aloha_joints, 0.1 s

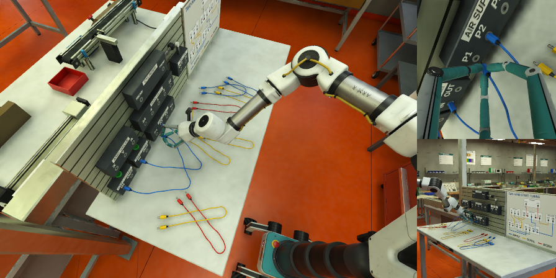R joints 85 42 -125 88 22 -37 -81, 791 -252 86, 72 -1 -69, -69 2 -72, 9, tips 0 -14 199, 10 2 197, -10 1 197. Torso joints 476. Base. Camera 471 135 899, 14 -47 -87, -95 -32 2
[1.491, 0.733, -2.178, 1.538, 0.376, -0.653, -1.411, 0.05, 0.000, -0.014, 0.199, 0.010, 0.002, 0.197, -0.010, 0.001, 0.197, 0.476, 0.000, 0.000, 0.000]

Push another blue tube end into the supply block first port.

[1.479, 0.773, -2.183, 1.465, 0.307, -0.428, -1.505, 0.04, 0.000, -0.010, 0.198, -0.009, -0.003, 0.189, 0.009, -0.003, 0.190, 0.476, 0.000, 0.000, 0.000]
